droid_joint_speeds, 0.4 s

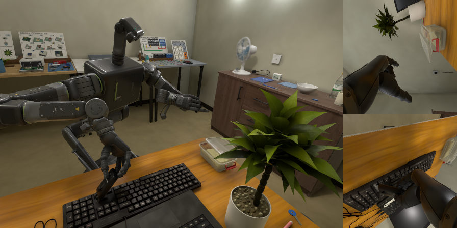R joints 123 84 -107 131 59 -71 -43, 477 -402 84, 50 -69 -53, 33 71 -62, 12, tips 16 32 124, 21 59 126, 4 60 125, -13 59 120, -27 56 110. L joints 65 25 -64 130 -28 -92 -1, 555 102 165, 78 58 -24, -62 70 -35, 66, tips 15 8 124, 16 -102 125, 6 -43 74, -10 -40 66, -21 -39 60. Torso joints 129. Base. Camera 871 -685 535, -48 76 -43, 83 56 6

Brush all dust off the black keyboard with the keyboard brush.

[0.01, -0.86, -0.09, -0.22, -0.03, -0.12, 0.66, 1.00, 0.000, 0.000, 0.000, 0.000, 0.000, 0.000, 0.000, 0.000, 0.000, 0.000, 0.000, 0.000, 0.000, 0.000, 0.000, 0.01, -0.01, 0.00, 0.01, 0.01, -0.01, -0.01, 0.31, 0.000, 0.000, 0.000, 0.000, 0.000, 0.000, 0.000, 0.000, 0.000, 0.000, 0.000, 0.000, 0.000, 0.000, 0.000, -0.003, 0.000, 0.000, 0.000]
